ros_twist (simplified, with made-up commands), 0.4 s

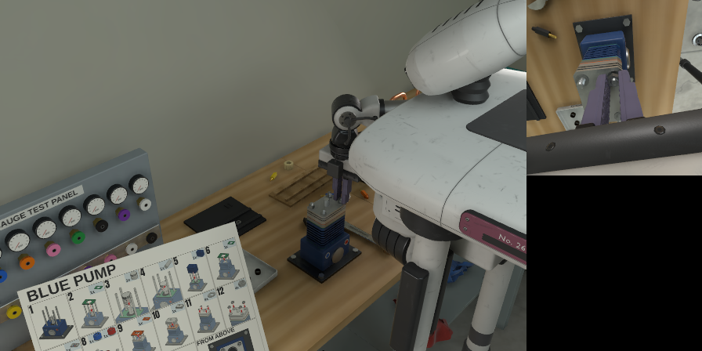R 495 -110 1007, 0 1 -100, -99 -12 0, 12. Base. Camera -176 713 1751, 64 -55 -54, -67 -74 -3

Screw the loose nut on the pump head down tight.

twist: {linear: {x: 0.001, y: -0.002, z: 0.000}, angular: {x: 0.00, y: 0.01, z: -2.18}}
gripper: {position: 0.009}
cmd_vel: {linear: {x: 0.000, y: 0.000}, angular: {z: 0.000}}
